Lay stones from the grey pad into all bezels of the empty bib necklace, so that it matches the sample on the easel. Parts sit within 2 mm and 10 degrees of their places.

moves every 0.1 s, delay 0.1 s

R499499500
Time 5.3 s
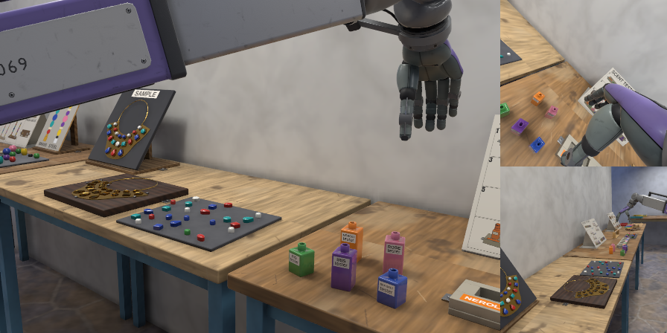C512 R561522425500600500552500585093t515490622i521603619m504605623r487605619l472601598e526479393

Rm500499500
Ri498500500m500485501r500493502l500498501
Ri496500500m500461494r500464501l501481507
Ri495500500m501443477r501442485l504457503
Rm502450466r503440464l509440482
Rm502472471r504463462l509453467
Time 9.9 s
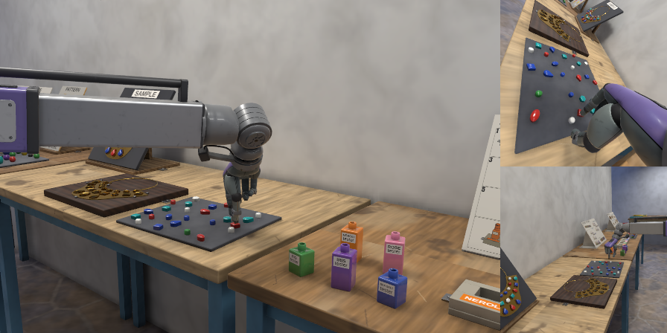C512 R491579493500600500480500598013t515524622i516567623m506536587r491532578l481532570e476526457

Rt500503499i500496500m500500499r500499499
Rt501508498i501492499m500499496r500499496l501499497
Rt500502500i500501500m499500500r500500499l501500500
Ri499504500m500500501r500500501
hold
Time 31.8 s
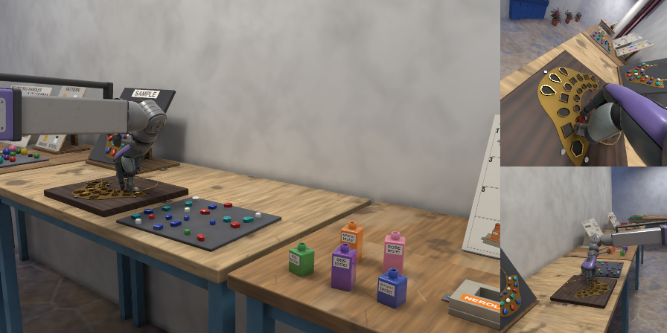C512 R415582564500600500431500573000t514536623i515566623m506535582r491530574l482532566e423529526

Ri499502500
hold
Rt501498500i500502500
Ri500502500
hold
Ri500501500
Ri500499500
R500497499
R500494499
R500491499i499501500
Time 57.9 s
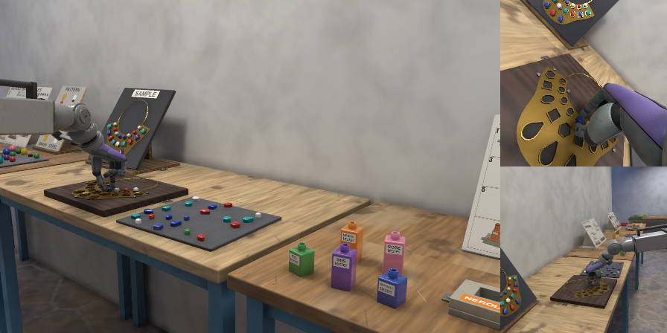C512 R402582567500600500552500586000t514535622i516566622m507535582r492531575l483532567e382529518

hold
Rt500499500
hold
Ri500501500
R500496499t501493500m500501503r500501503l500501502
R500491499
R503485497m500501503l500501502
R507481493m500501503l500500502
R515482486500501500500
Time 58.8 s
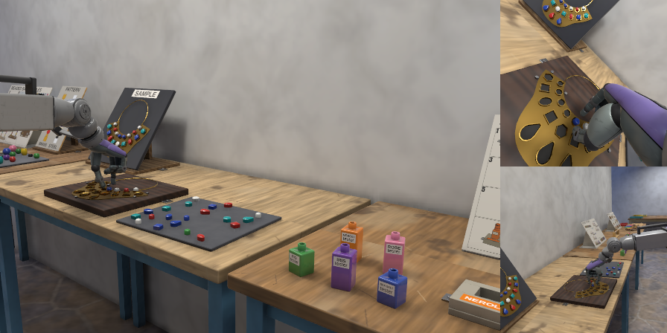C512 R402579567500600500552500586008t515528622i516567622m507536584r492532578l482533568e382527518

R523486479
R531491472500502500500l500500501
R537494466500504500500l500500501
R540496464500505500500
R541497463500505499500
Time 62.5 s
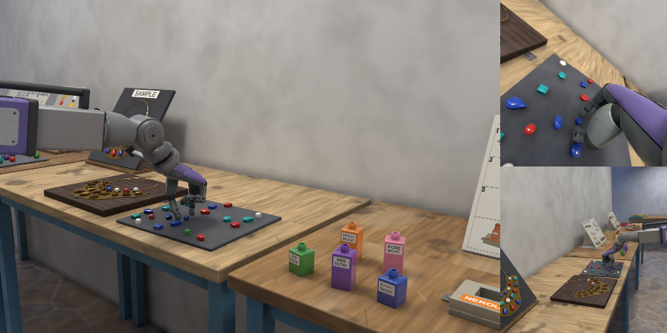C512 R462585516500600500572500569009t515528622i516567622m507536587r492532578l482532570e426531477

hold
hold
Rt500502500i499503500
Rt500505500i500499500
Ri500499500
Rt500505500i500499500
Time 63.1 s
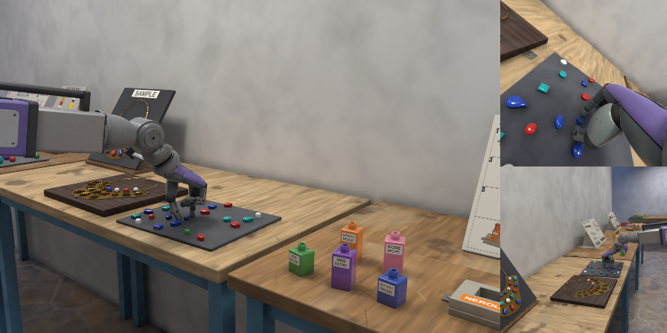C512 R462586516500600500572500569006t515530622i515567623m507536587r492532578l482532570e426532477

Rt500504500i500499500
Rt500504500
Rt500504500
Rt500504500i500499500
Rt500504500i500499500
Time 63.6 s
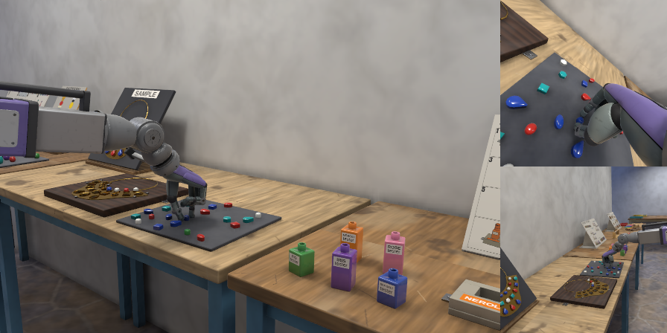C512 R462586516500600500572500569000t515536622i515566623m507536587r492532578l482532570e426532477

Rt500504500i500499500
Rt500504500i500498500
Rt500505500
Rt500501499i500501500
Rt500503498i500499500m500499498r500499498l501500500
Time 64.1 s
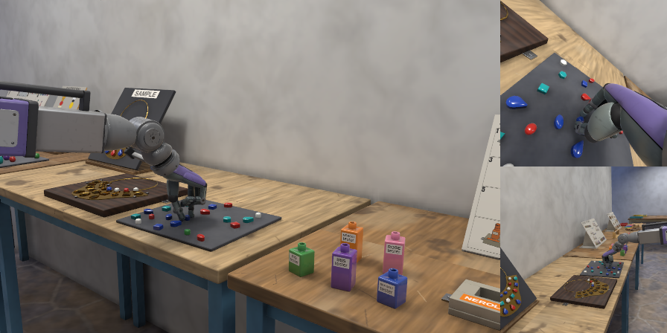C512 R462586516500600500572500569000t515539623i515565623m507537587r492532578l482532570e426532477

Rm500498497r500499497l501500498
Rt500504499i500497500m500498496r500499496
Rl501500498
Rm500499497
Rr500499498
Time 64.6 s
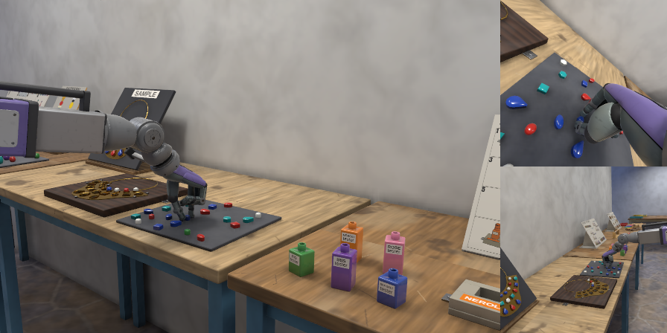C512 R462586516500600500572500569000t515539622i515565623m506535583r492531575l482532567e426532477

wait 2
R500499499
R500496499
R500490499
R498483501
R496477503
R489476509
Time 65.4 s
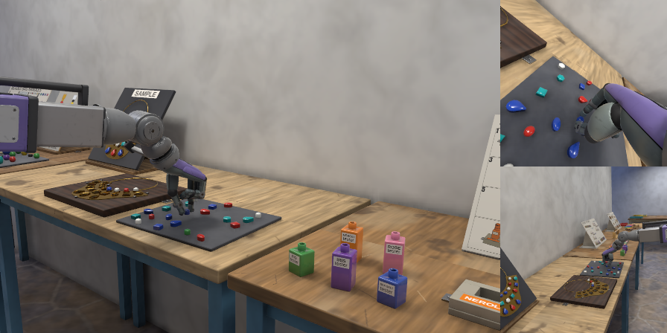C512 R462581516500600500572500569000t515539622i515565623m506535583r492530574l482532567e426529477

R479478517500501500500
R468485526
R460491533
R456495536500501500500
R455497537
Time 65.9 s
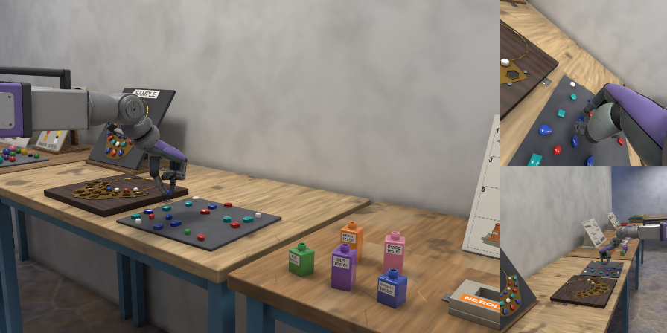C512 R448573528500600500573500569000t515539622i515565623m506535583r492530574l482532567e415522486

R455497537
R455498538500501500500
R454499538
R455500537
R455501537
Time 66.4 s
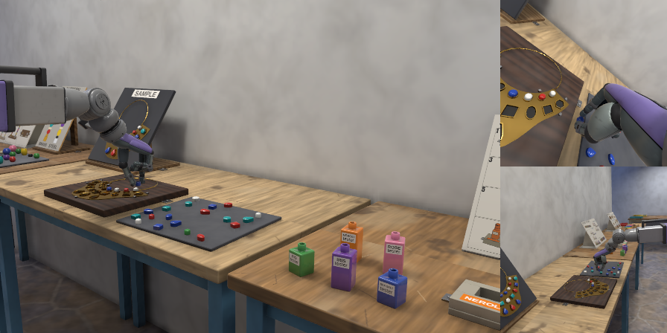C512 R424573547501600499574500567000t515539622i515565623m506535583r492530574l482532567e396521503

R456502537501501501500
R458502535
R461502532500501501500
R467503527
R473506522500501500500
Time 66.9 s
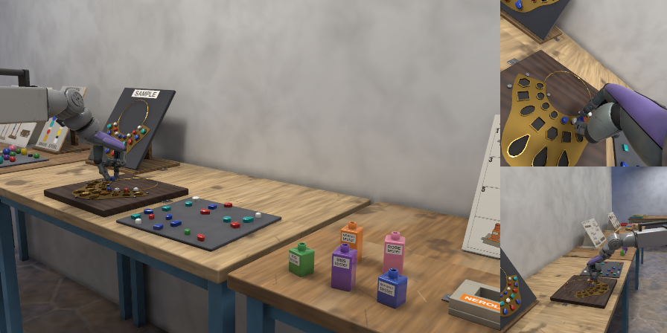C512 R403574566500600499575500566000t515539622i515565623m506535583r492530574l482532567e378522519

R482509514
R491512506
R498510501
hold
hold
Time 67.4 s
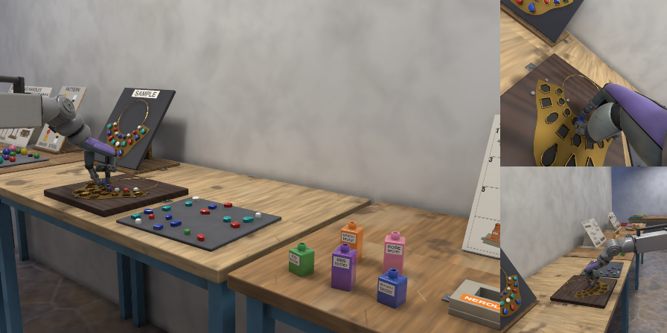C512 R397579571500600499576500565000t515539622i515565623m506535583r492530574l482532567e371526526

hold
hold
hold
R501499498
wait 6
R500501500
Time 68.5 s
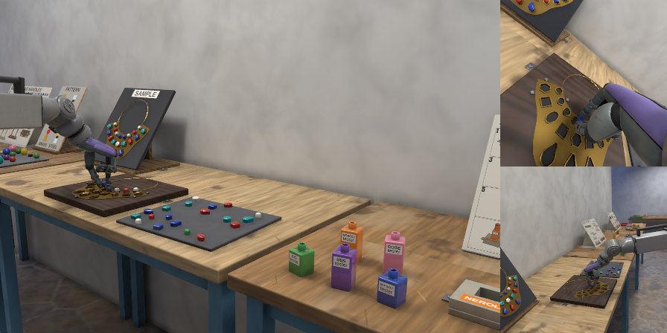C512 R397579571500600499576500565000t515539622i515565623m506535582r492530574l482532567e371527526

R499503501
R499503501
R500503501
R500503500
R500503499
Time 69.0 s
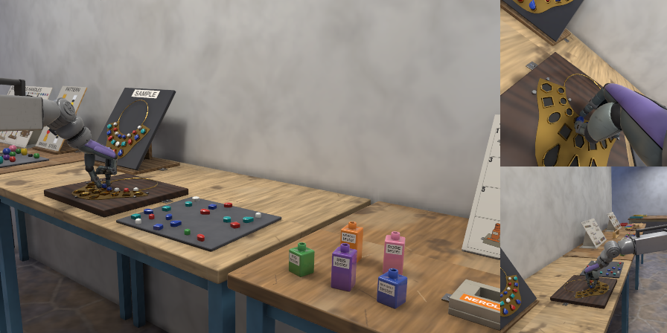C512 R397581572500600499576500565000t515539622i515565623m506535582r492530574l482532567e371528527

R500501499
R501501499
hold
hold
hold
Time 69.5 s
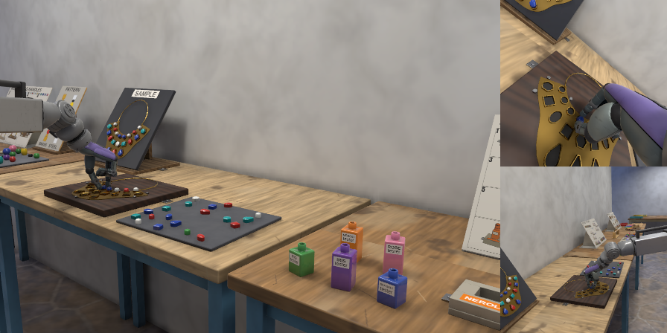C512 R396582572500600499576500565000t515539622i515565623m506535582r492530574l482532567e371529527

Rt500499500i500501500
hold
hold
R500499499t500499499i500501500
Rt500499500
Rt500498500
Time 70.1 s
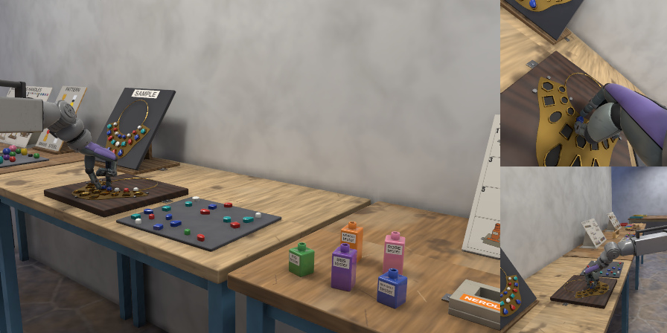C512 R396582572500600499576500565000t515538622i515566623m506535582r492530574l482532567e371529527

Rt499498500
Ri500501500
Rt499498500
Rt500497501
hold
Rt500497501i500501500
hold
R500496499t500491500i500499500m500502505r500501503l500501502
R500491499t500489500i500499500
R503485497t500489500l500501502
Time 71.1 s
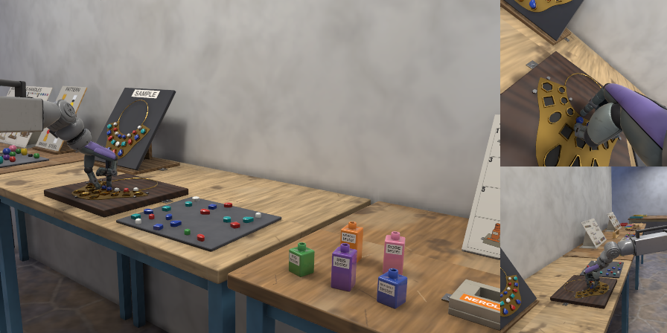C512 R396582572500600499576500565003t515533622i515567623m506536585r492531576l482532568e371529527

R510481494t500495500l500500502
R520482489500501500500t500501500
R530486485
R538492481501502500500l500500501
R546495477501503500500l500500501
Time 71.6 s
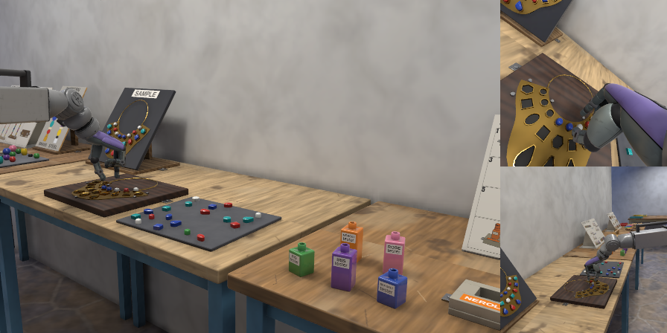C512 R406574567500600499576500565010t515527622i515567623m506537587r492531578l482532570e377523524

R550497475500503500500t500501500
R553497474500503500500
R551497474500504500500
R551497474500504500500
R551497474500504499500
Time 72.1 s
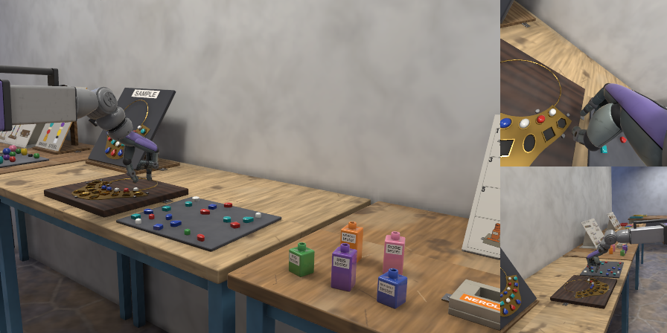C512 R431573555499600500580501560009t515528622i515567623m506537587r492531578l482532570e397521514

R552497474500503499500
R552498474500503499500
R552499475500504500500
R552500474500504500500
R552501474500504499500
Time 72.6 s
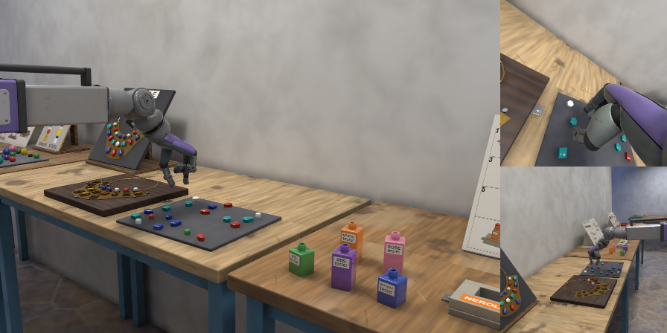C512 R457573542499600500583501555008t515528622i515567623m506537587r492531578l482532570e418521505

R551501474500503499500
R551501475500503499500
R552501474500504499500
R550501475500504499500
R548501476500504500500
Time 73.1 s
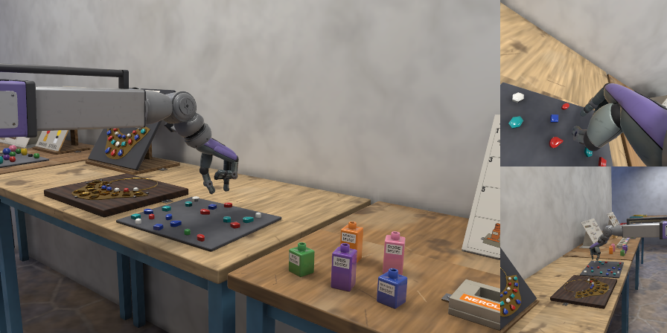C512 R484574529500600500587500550008t515528622i515567623m506537587r492531578l482532570e441522496

R543501478500503500500
R535503481500503499500
R527508485500503499500
R518512491499503499500
R508514495499503500500
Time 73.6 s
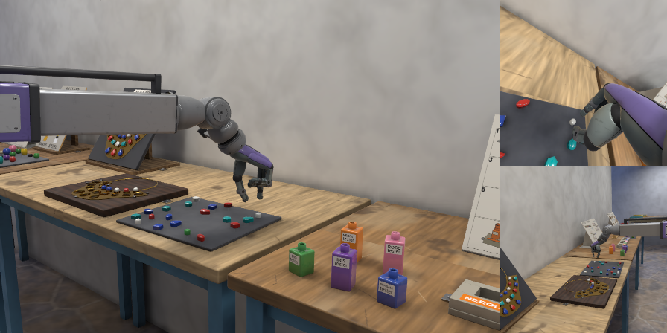C512 R503576520499600500589500545008t515528622i515567623m506537587r492531578l482532570e458524490

R501510498500502500500
R499504499
hold
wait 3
R499499500
hold
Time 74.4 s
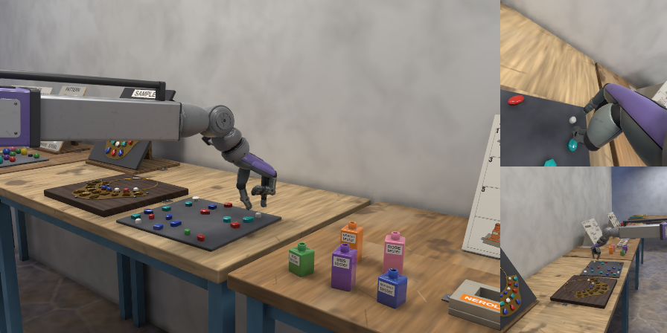C512 R504580520500600500590501543008t515528622i515567623m506537587r492531578l482532570e460528490

R499499500
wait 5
R500503501
R501508503
R501511504
R501510502
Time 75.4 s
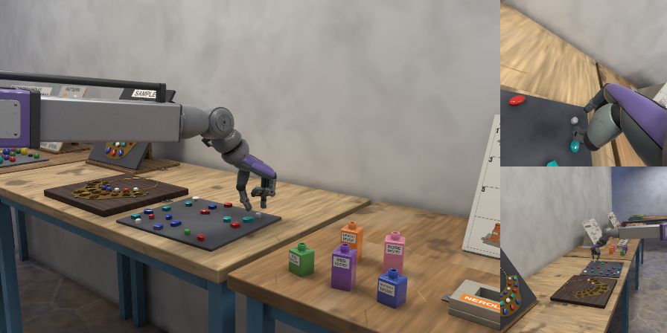C512 R504582521500600500590501543008t515528622i515567623m506537587r492531578l482532570e460529490

R500508500
R500506499
hold
hold
hold
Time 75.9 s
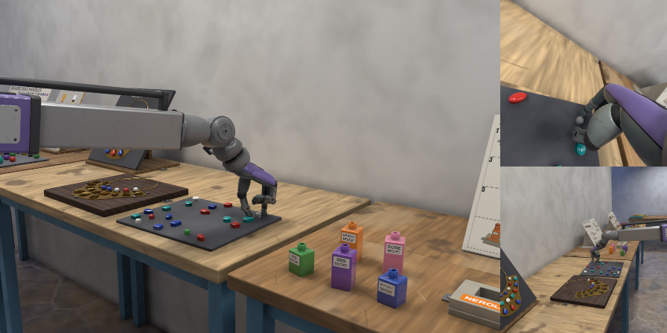C512 R504586521499600500590501543009t515528622i515567623m506537587r492531578l482532570e461533491

Rt500503500i500496499
Rt500504500i501494499
Rt500504500i500497500
Rt500504500i500501500
Rt500504500
Rt500504500i501498500
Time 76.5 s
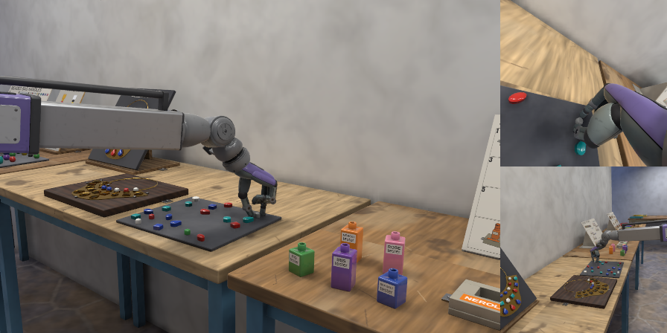C512 R504586521500600500590501543002t515533622i516563622m506537587r492531578l482532570e461533491

Rt500504500i501496499
Rt500504500i501495499
Rt500501499i500499500
Rt500502499i500499500m500499498r500500498l501500499
Rm500498497r500499497l501500498
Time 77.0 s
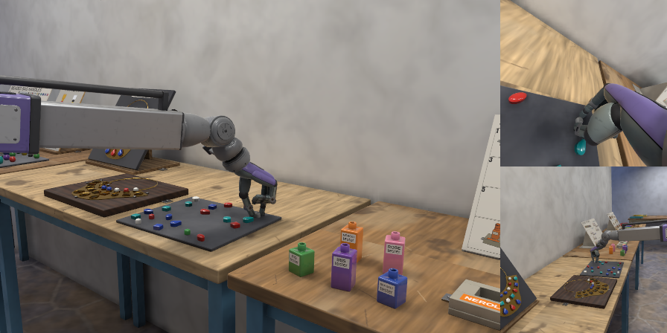C512 R504586521499600500590501543000t515535622i516562622m506537587r492531578l482532570e461533491

Ri500497499m500498496r500499496
Rt500503499l501499498
hold
Ri500498500m500500499
hold
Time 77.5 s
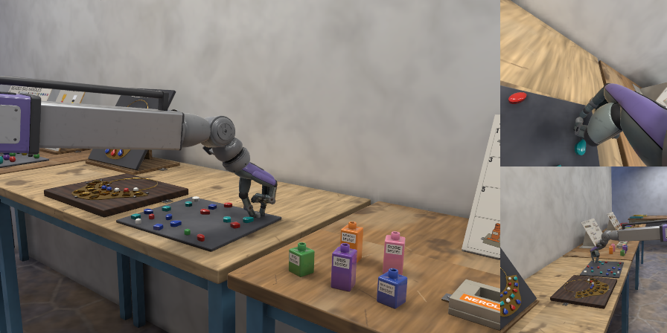C512 R504586521500600500590501543000t515536622i516561622m507535583r492530574l482531567e461533491

hold
R499497500
R499492500
R499486500
R497479500
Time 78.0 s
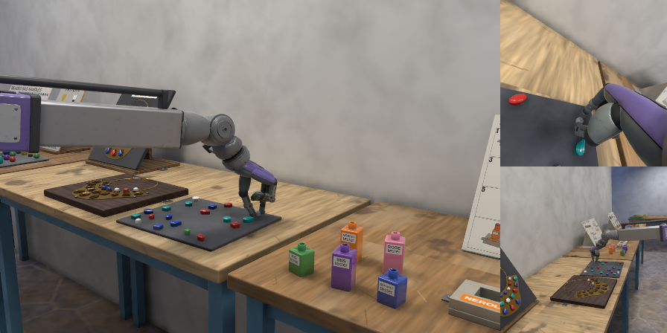C512 R504584521500600500590500543000t515536622i516562622m507535582r492530574l482531567e461532491

R492475503
R480477509
R467482516
R455489521
R450494524500501500500
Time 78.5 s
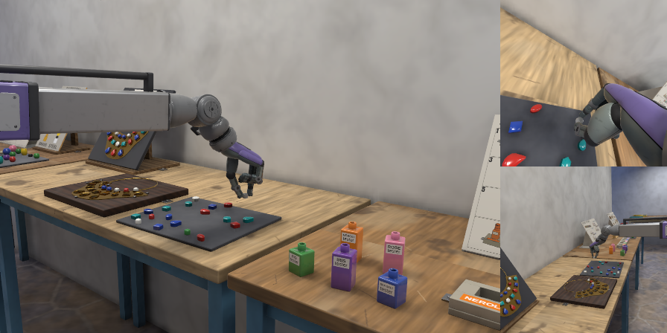C512 R494574526500600500590500543000t515536622i516562622m507535582r492530574l482531567e454523494

R448496525
R446497526
R447497526
R447497526500501500500
R446497526
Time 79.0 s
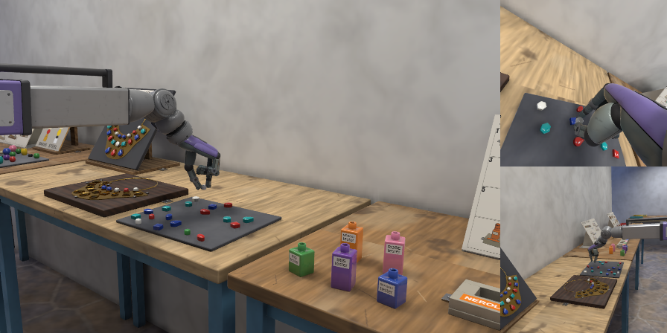C512 R468573540500600500591500542000t515536622i516562622m507535582r492530574l482531567e430522504

R446498526
R446499527
R446499526500500501500
R447500526500501501500
R447501526
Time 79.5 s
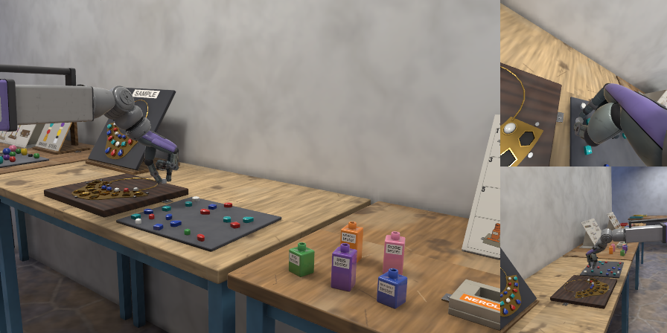C512 R440573553500600500591500541000t515536622i516562622m507535582r492530574l482531567e406521516

R447501526
R447501526
R447501525500501501500
R448501525
R452501523
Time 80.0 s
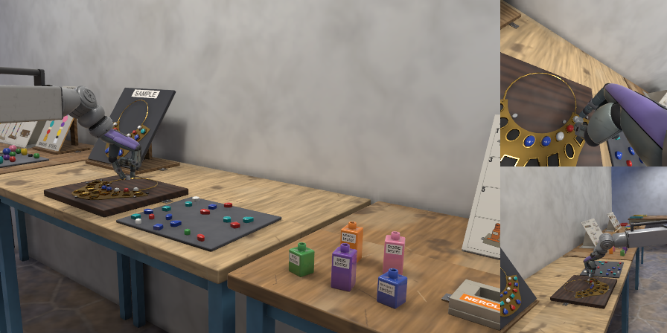C512 R413574567500600499592500539000t515536622i516562622m507535582r492530574l482531567e383522528

R457501521500500500500
R464504517
R473507513
R484511507501501501500
R494512502t499502499
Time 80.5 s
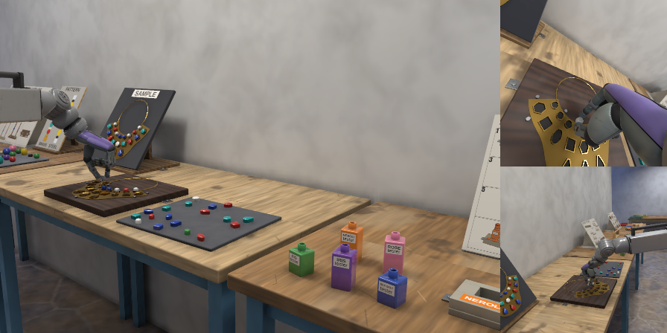C512 R394576577500600499592500539000t515536622i516562622m507535582r492530574l482531567e366524538

R499508499
hold
hold
hold
hold
